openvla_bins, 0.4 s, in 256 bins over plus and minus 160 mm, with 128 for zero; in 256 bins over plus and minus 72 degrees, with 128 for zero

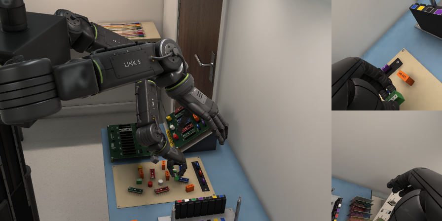R 81 49 892, -3 84 54, 97 16 -18, 81, tips 13 -10 103, 18 89 104, 3 90 105, -11 90 102, -24 88 86. L 37 231 1419, -3 84 54, -99 7 -16, 9, tips 13 -30 105, 20 -52 105, 6 -51 105, -8 -34 51, -18 -33 46. Base. Camera 1020, 3 -84 -54

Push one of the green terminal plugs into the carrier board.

128 128 128 128 128 128 255 128 128 128 128 128 128 128 128 128 128 128 128 128 128 128 103 81 186 128 127 128 0 128 128 128 128 128 128 128 128 128 127 127 128 128 128 128 128 128 128
